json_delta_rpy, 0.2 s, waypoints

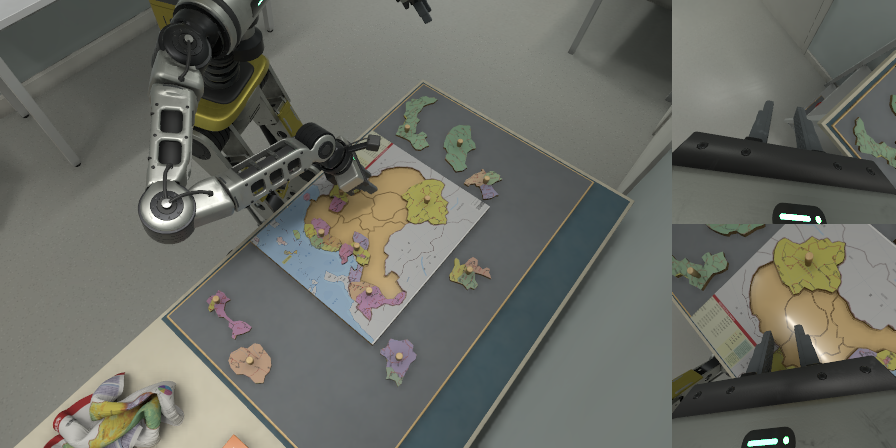R 407 -175 72, 43 35 -84, 63 -78 0, 30. L 379 360 124, 55 18 -82, 31 -95 0, 30. Base. Camera 564 -756 917, -19 47 -86, 93 36 -1

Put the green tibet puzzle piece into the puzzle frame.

{"right": {"position": {"x": 47.0, "y": 17.1, "z": 1.9}, "rotation": {"roll": 0.2, "pitch": -0.5, "yaw": 1.5}}, "left": {"position": {"x": -0.1, "y": 0.0, "z": 0.1}}, "base": {"forward": -0.3, "left": 0.0, "turn_left": 0.0}}
